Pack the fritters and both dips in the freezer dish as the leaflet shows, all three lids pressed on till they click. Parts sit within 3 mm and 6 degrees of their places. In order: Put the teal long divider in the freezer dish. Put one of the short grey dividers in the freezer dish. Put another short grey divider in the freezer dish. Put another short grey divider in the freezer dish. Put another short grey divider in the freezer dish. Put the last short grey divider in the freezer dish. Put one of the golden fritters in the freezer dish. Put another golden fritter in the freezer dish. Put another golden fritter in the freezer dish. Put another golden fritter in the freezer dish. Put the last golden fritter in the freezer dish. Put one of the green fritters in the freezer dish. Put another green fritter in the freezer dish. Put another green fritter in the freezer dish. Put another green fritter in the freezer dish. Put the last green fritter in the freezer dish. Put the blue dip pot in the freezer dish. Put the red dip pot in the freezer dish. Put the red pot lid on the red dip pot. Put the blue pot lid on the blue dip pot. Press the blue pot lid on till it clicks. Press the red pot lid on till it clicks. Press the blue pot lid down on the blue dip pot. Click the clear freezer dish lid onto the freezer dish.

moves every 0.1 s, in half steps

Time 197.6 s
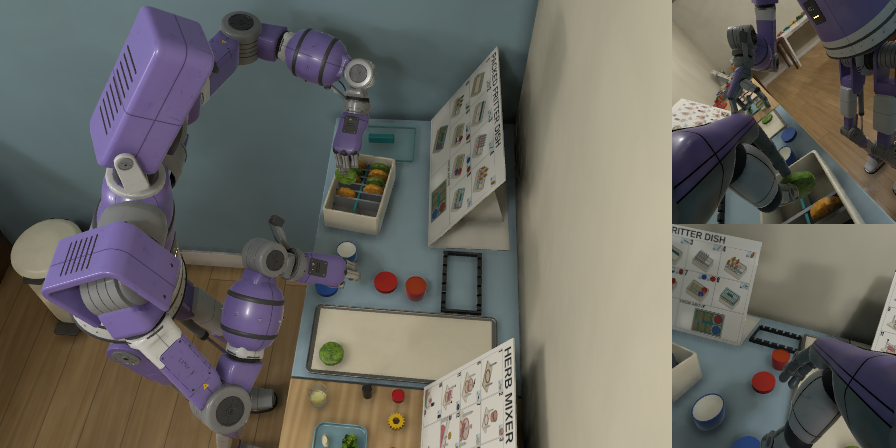C554 R473817447507594533598499482063t515508625i523586625m507586626r490540566e420809374 L482811521498600493528507596002t516466624i516441625m507456569r490459562e426751569

R493538422439490510500 L501526548523500495500
R493540422443490509500 L501508516509500498500
R492540415463494507500e491474446
R491542405483498505500e459472418
R490542406496500501500e441470410 L499500499
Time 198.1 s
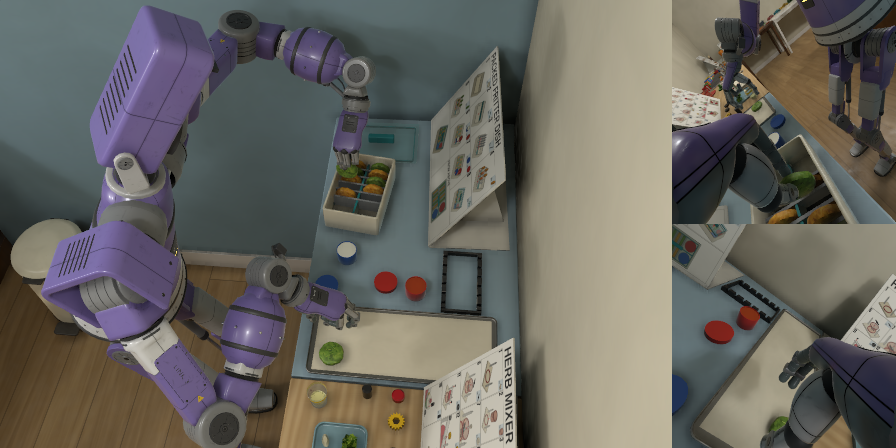C554 R471828424500600500599501487063t515508625i523586625m507586626r490540566e420802362 L482813525500600500528500596002t516466624i516441625m507456569r490459562e425751569

R491540416e440468420
R494522449
hold
hold
hold
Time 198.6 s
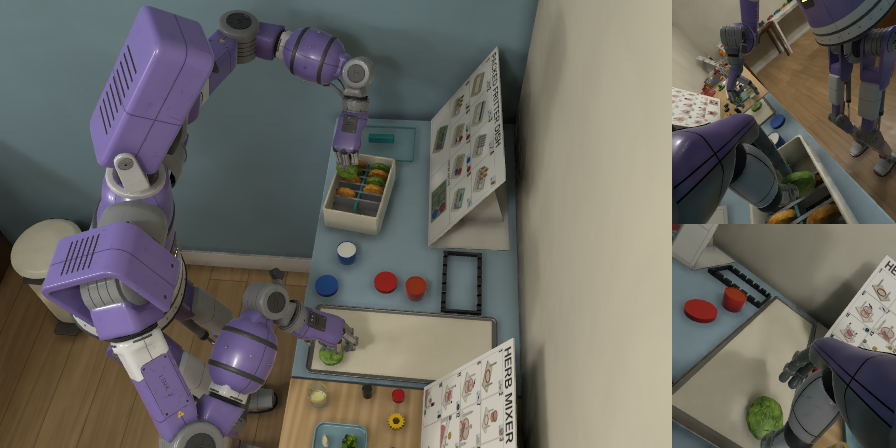C554 R470832415500600501599500487063t515508625i523586625m507586626r490540566e411798351 L482814525500600500528500596002t516466624i516441625m507456569r490459562e425751569

R500514500499488501500 L501516499504500502500
R503528500499476501500 L504536496506500503500e514504492
R503536500500474500500 L502548496506500503500
R501534501500480500500 L501544499
R499536501500488500500 L499544501
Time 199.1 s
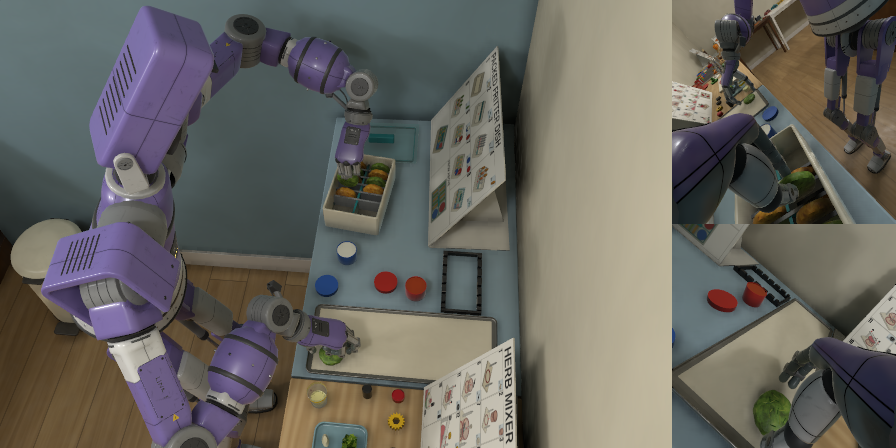C554 R470839415499600499600501504063t515508625i523586625m507586626r490540566e409796348 L482823524498600503528497596002t516466624i516441625m507456569r490459562e427753568

R501532501 L500536500
R500522500 L500530500
Rt500502500i500498500m500497500 L500522500
R500502500t500504500i500495500m500495500
R500502500500498500500 Lt501496499
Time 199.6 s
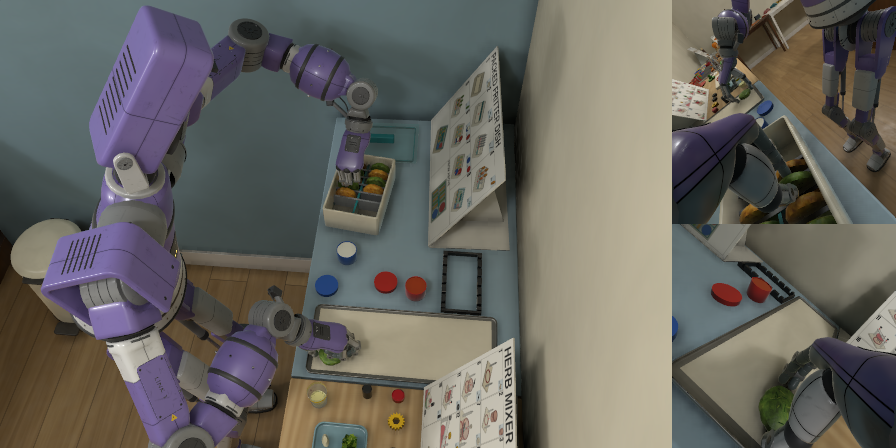C554 R471843415500600500600500505058t515510625i523582625m507583626r490540566e407796348 L482829525498600503528498596002t516466624i516441625m507456569r490459562e429755567

Rt500504500i500495500m500494500
Rt500503500i500495500m500494500
Rt500504500i500495500m500494500
Rt500499500i500495500m500499500
Ri500499500m500499500
Rt500505499i500499499m500497499r500500499
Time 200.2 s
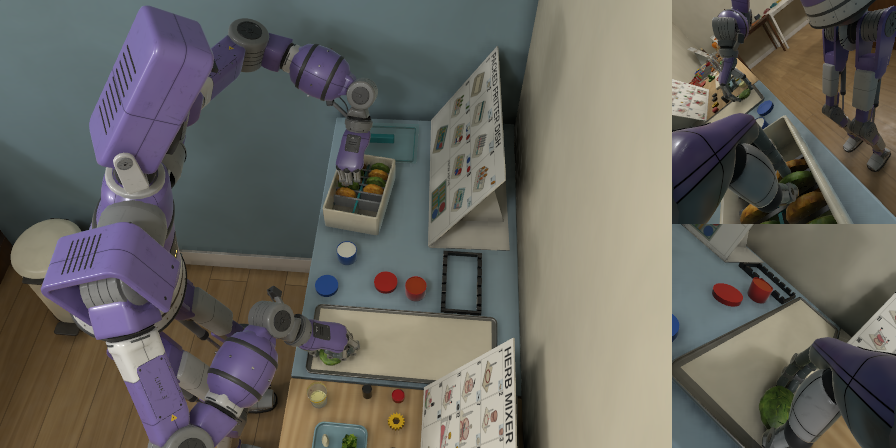C554 R471843415500600500600500506052t515511625i523576626m507579626r490540566e407796348 L482829525498600503528497596002t516466624i516441625m507456569r490459562e429755567

Rt501510499i500498499m500495499r500500497
Ri500497500 Lt500498499i500502499
Ri500496500m499495499r500500497 Lt500499500i500501500
Rt500508499i500495499m499494499r500500497 Lt500501500i500499500
Ri500495499r500500497 Lt500501500i500499500
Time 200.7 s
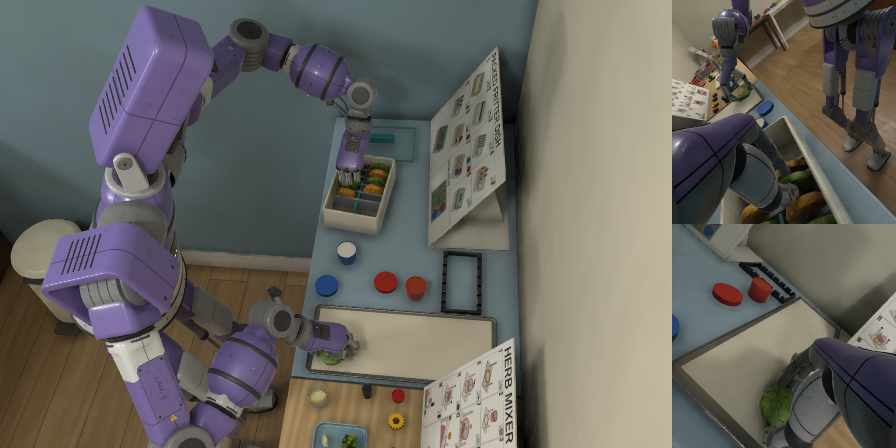C554 R470843415500600500600500506047t516514624i524576625m506577625r490540562e407796348 L482829525498600503528497596003t516466624i516440625m507456569r490459562e428755567

Rr500500497 Lt500502500i500498500
hold
Ri499497500r500501498 Lm500500501r500500501
Lm500500502r500501503
L500502500t499501500i499499500m500501503r500501503
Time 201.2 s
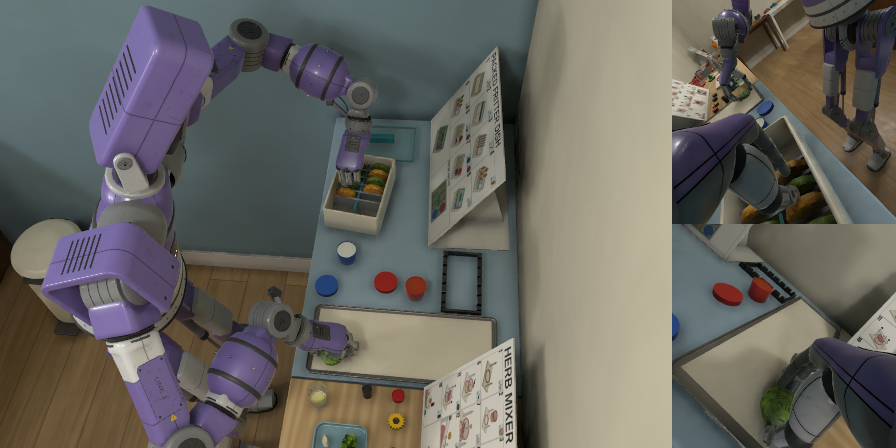C554 R470843415500600500600500506045t515515624i523574625m506576625r490541558e407796348 L482829525498600503528497596006t516468624i516438625m507456570r490459563e428755567

Ri500497500r500501499 Lm500500502r500501503
R500498500t499508500i500496500m501496500 L500498500m500500502
R500480500 L500486500
R501460507503502500500 L500470497497500500500t500503500i500497500
R504452534517506501500m500495499r499501499 L499448482491500502500t500506500i500494500m499500501
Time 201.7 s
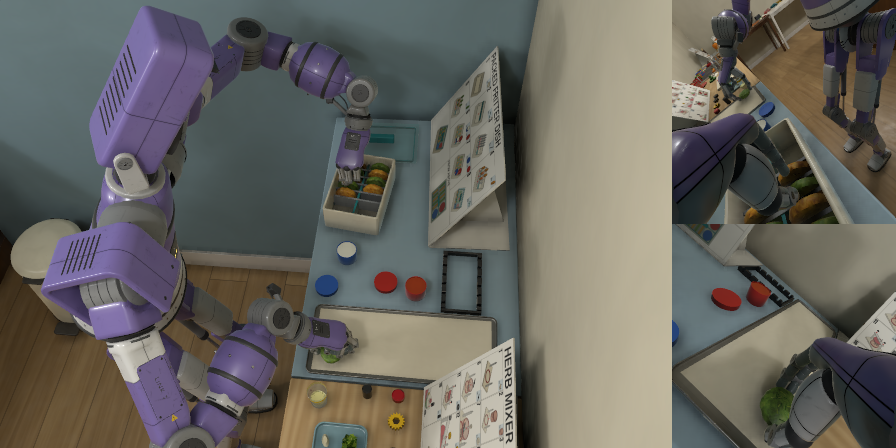C554 R471839415500600500600500505044t514516625i524574625m507576626r490542557e408796348 L482826524499600502528498596008t515470624i515437625m507457573r490460566e428754567

R509456565534512501500 L497436462484500504500
R512458587544514500500e515530537 L497438438473500506500
R513458600551516499500e514536547 L496444416460500510500
R511462604552516498500e505542555 L495452404454500512500e520508489
R511464607553516495500t501507499e495548565 L495454401454500512500e520510487
